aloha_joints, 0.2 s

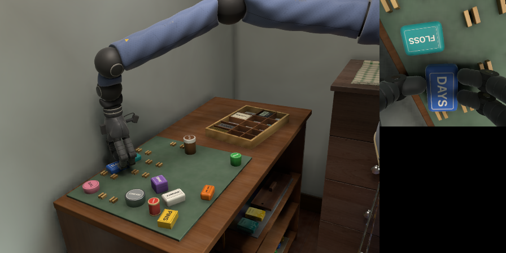R joints 101 2 -119 61 -69 23 5, 945 53 30, 0 0 -100, -82 57 0, 39, tips 0 -33 159, 15 27 160, -15 30 160. Torso joints 586. Camera 321 902 597, 36 -84 -40, -93 -36 -7
[1.756, 0.043, -2.078, 1.060, -1.210, 0.396, 0.083, 0.25, 0.000, -0.033, 0.159, 0.015, 0.027, 0.160, -0.015, 0.030, 0.160, 0.586]

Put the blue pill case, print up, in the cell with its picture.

[1.757, 0.042, -2.078, 1.058, -1.212, 0.397, 0.083, 0.16, 0.000, -0.027, 0.157, 0.015, 0.023, 0.159, -0.015, 0.026, 0.159, 0.586]
